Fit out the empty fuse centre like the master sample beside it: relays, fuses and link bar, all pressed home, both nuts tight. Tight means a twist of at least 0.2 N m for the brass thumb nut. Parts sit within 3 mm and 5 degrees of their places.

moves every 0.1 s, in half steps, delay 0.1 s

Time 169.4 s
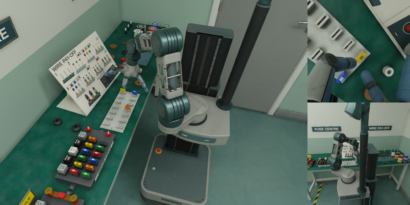C544 R468699488477597506524500597019t500481657i624500638m500519658r376500638e515599432

R491538502t500504500m500495500
R500522500
Rt500505500m500495500
Rt500505500m500495500
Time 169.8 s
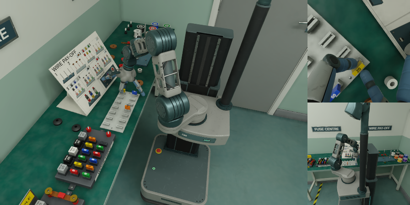C544 R465707489478597505524500597014t500484657i624500638m500516658r376500638e511601437

Rt500505500m500495500
Rt500505500m500495500
R499480498t500505497i499500501m500491495
R498442494t500514490i496500503m500476484r505500505
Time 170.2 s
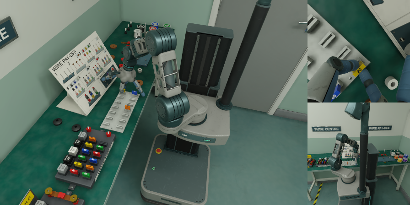C544 R465707489478597505524500597006t500488658i624500638m500513659r376500638e511601437

R496420470t500523483i493500506m500464471r507500506
R492426432502500499500t500525482m500462469
R487452398i493500505r507500505
R484478382i493500505r507500505
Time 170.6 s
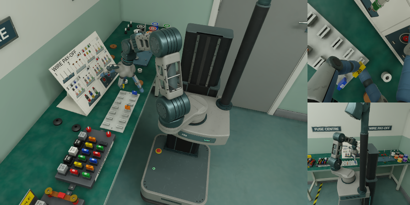C544 R464694483478597506524500597001t500490656i618500643m500510657r382500643e516597427

R484496375500500500500i493500505r507500505
R484500372i493500505r507500505
R485500370502500499500i493500505r507500505
R484500372t500524484i493500504r507500504
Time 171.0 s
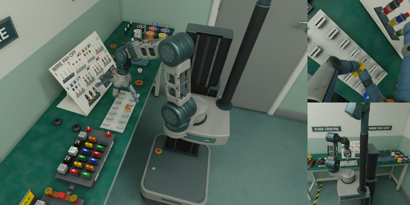C544 R460691457478597507525499597001t500490656i611500649m500510657r390500649e525595412

R482500373i493500504r506500504
R484500372500500500500
R484500372i494500503m500463469r504500502
R484500372502500499500r500500499
